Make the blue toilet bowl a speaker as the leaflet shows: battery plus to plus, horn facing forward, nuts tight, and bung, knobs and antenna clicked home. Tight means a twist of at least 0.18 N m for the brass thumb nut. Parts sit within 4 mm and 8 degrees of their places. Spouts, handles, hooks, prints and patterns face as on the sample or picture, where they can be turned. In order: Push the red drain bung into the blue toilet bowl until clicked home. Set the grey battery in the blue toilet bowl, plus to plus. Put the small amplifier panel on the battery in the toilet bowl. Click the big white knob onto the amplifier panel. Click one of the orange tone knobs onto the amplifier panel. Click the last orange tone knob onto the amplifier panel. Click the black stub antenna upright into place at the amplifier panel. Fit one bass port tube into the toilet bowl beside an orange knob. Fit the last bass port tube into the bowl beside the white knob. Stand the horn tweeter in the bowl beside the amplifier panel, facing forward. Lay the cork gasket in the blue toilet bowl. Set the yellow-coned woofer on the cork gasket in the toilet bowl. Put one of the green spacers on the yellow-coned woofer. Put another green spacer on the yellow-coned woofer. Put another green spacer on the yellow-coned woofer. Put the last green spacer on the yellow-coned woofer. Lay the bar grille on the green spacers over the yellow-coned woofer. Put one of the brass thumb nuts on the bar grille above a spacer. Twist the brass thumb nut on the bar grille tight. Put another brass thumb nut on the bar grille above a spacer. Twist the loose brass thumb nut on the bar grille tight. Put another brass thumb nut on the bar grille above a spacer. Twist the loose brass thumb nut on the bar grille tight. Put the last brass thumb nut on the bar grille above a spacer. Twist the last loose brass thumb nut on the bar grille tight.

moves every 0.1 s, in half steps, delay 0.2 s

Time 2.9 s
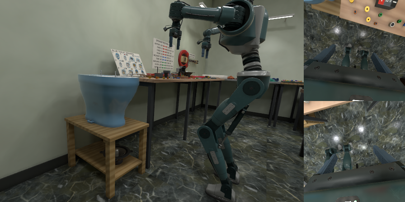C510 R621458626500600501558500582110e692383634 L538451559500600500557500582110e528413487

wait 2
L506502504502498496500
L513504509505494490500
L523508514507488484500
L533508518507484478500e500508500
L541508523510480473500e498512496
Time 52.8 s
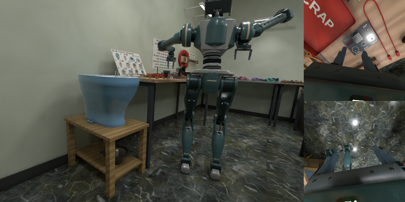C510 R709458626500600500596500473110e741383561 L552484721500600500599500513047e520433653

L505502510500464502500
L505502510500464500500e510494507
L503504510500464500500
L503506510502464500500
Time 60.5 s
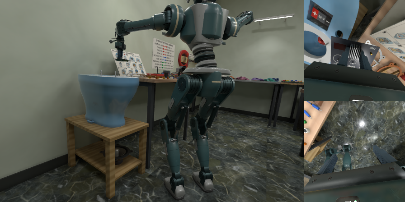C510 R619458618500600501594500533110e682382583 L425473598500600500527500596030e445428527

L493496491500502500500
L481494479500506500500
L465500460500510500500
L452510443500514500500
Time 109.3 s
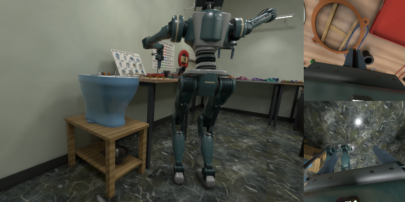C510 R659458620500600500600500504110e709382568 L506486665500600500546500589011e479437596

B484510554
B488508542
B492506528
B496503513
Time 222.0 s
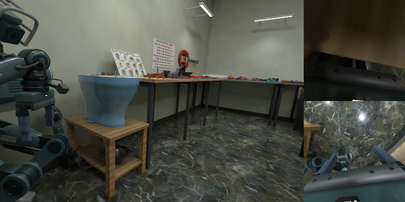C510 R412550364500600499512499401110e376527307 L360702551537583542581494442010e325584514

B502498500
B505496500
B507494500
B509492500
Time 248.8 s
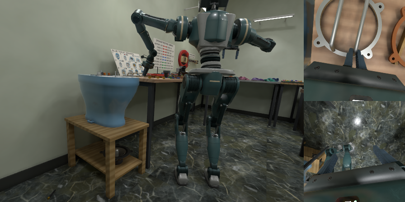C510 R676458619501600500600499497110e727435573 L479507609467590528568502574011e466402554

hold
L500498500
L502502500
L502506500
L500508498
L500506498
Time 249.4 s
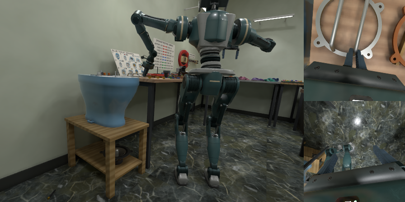C510 R676458619501600500600499497110e727435574 L479508609467590528568502574011e466403554

L500498500500500502500
L500498500500500500500
hold
hold
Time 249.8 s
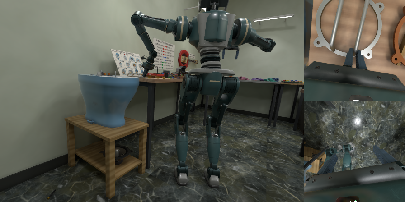C510 R676458619501600500600499497110e727435574 L479508609466590529568502574011e466404554

hold
hold
L500500500498500498525
hold
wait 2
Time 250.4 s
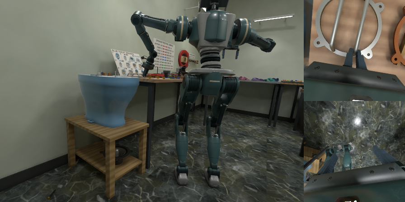C510 R676458619501600500600499497110e727435574 L479508609467590528568502573020e466403554

hold
hold
L500498498
L502486498498500498500
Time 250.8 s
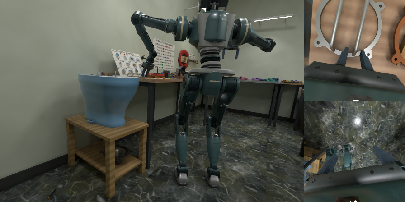C510 R676458619501600500600499497110e727435574 L479508609467590528568502573036e466403554

L502472500496500496500
L502452500495500492500
L502438498493500489500
L506422496489500487500
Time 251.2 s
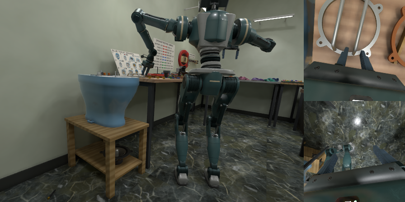C510 R676458619501600500600499497110e727435574 L479503609470592526568502574036e468396553

L510410495487500485500
L510408497487500483500
L510414497489500485500
L510430497491500487500
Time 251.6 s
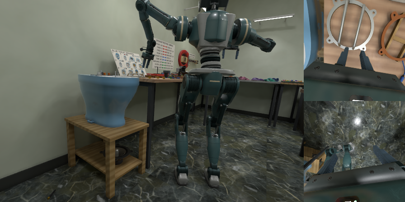C510 R676458619501600500600499497110e727435574 L481484608479596518568501573036e478376550

L508452497493500489500
L504476498
hold
L500500500
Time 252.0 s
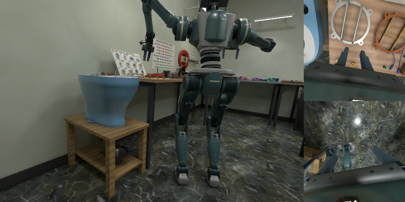C510 R676458619501600500600499497110e727435574 L482473607486598513568500573036e483369544

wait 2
B498501499
B493503498
L500500498 B486506496
B480509494
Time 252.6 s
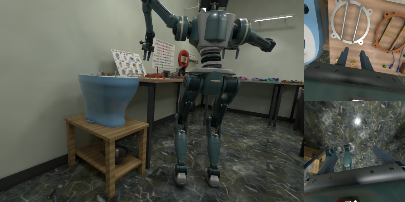C510 R676458619501600500600499496110e727435572 L482473607486598513568500573036e483370544

B474512491
B468514490
B463516488
B458519487
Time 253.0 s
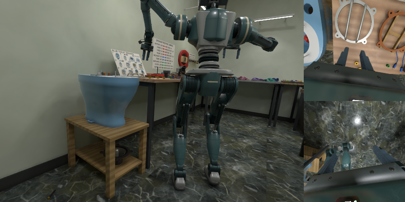C510 R673458605501600500600499494110e722435558 L479473599486598513570500571036e478369536

B453522485
B449523484
B446525483
B442526482
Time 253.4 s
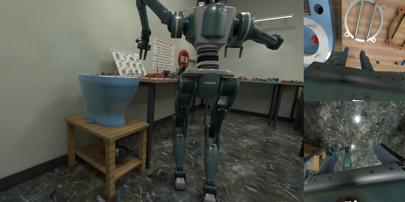C510 R666458583501600500599499490110e713435534 L472473584487598514573500568036e468369522

B439528480
B437529479
B436530479
B434530479
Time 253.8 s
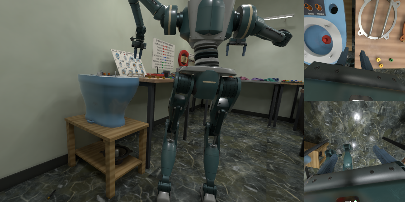C510 R657458557501600500599499485110e700435501 L463473569488598514576500565036e454369504

B434530479
B434530479
B435530479
B436530480
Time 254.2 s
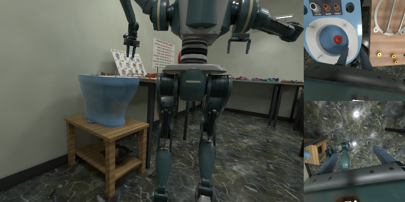C510 R643458525501600500598499478110e683435467 L451473549489598515580500560036e438369485

B437529480
B439528480
B443526481
B446525483
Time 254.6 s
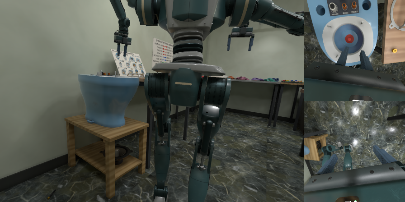C510 R626458492501600500596499472110e664435435 L436473529490598516584500554036e421369469

B450523484
B454521485
B459518487
B463516489
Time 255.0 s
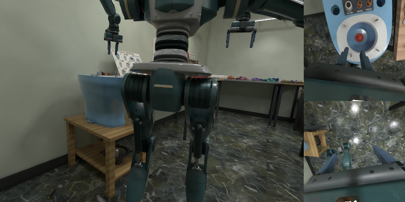C510 R615458472501600500595499467110e648435411 L426473517491598517587500550036e407369456

B469514490
B475512492
B481509494
B487505496
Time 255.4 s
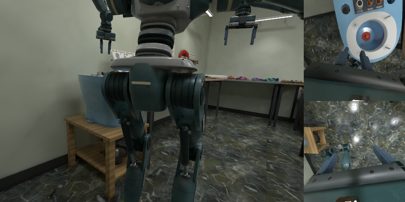C510 R605458456501600500593499464110e637435396 L418473508491598517588500547036e397369448

B493502498
B496502498
B491506494
B482512489
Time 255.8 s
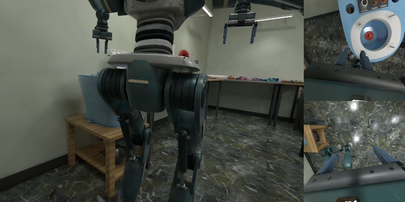C510 R602458451501600500593499463110e634435391 L416473505491598517589500546036e395369446

B472518483
B463523477
B456528473
B450532470
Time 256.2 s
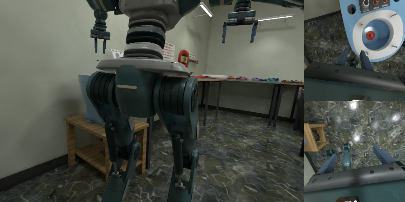C510 R594458439500600500591499459110e623435378 L410473502492598517591500542036e387369444

B447535467
B445536465
B445537465
B446536466
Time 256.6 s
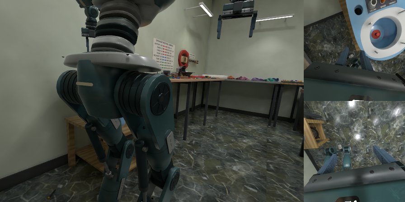C510 R578458418501600500587499451110e598435351 L400473496493598518594500534036e369369440

B449534468
B453530471
B460525475
B467521479
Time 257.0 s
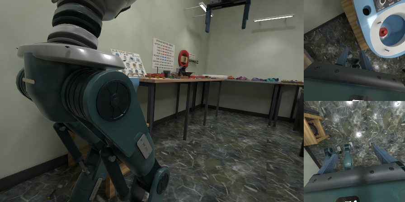C510 R556458395501600500582499443110e571435327 L387473490495598518597500524036e352369437

B476516485
B485509491
B494504496
B498503497
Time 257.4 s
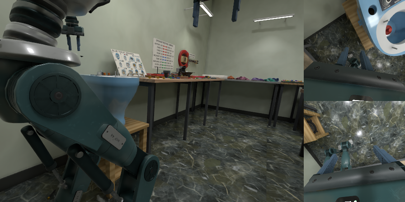C510 R543458383501600500579499438110e557435316 L379473488497598519598500519036e343369437

B497507495
B493514491
B489520488
B487525484
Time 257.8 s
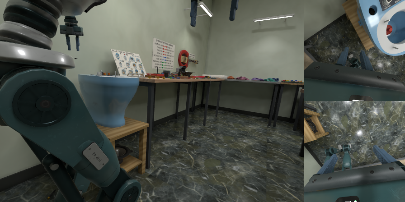C510 R541458382500600500578500437110e552435314 L379473489496598519598500518036e341369439

B485528482
B484532479
B482534478
B481536477
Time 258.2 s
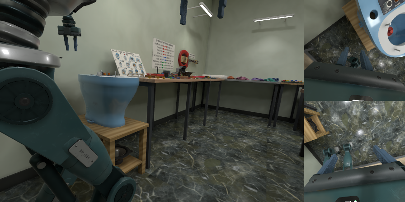C510 R529458379500600500575499433110e537435311 L373473494497598519599500513036e332369446

B481537476
B482537476
B482535477
B483533478
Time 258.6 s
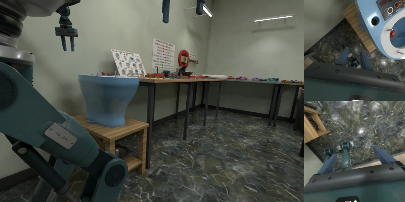C510 R513458375500600500570499428110e515435307 L365473501499598519600500506036e321369457

B484531479
B486528482
B488523485
B490519488
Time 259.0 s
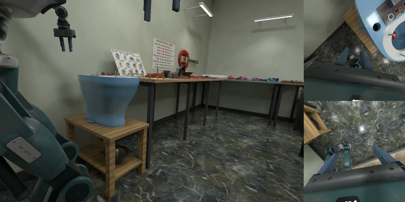C510 R498458373500600500565499424110e497435305 L359473509500598519600500499036e312369467

B493513491
B496508494
hold
hold
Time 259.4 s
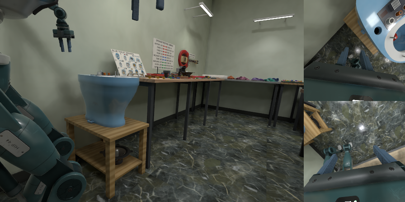C510 R490458373501600499562499422110e488435304 L355473513501598519600500496036e308369472

hold
hold
hold
L492516493
